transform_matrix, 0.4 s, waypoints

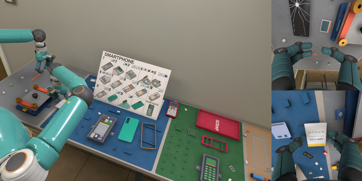R 430 187 26, 0 1 -100, -25 97 1, 61, tips 0 -40 146, 12 39 147, -12 39 147. L 461 421 109, -5 3 -100, -89 -45 3, 21, tips 0 20 129, 12 -18 130, -12 -18 130. Base. Camera 58 -652 881, 59 48 -65, 69 -72 9
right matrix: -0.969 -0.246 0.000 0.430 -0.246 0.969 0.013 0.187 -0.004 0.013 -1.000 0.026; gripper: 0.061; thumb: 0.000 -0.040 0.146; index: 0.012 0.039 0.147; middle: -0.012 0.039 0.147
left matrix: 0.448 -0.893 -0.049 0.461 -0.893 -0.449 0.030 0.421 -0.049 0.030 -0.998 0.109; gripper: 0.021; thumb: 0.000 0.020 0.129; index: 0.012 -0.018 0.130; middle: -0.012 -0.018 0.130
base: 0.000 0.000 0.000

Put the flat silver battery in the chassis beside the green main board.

right matrix: -0.969 -0.246 0.001 0.430 -0.246 0.969 0.013 0.187 -0.004 0.013 -1.000 0.027; gripper: 0.045; thumb: 0.000 -0.031 0.146; index: 0.012 0.031 0.147; middle: -0.012 0.031 0.147
left index: 0.012 -0.019 0.130
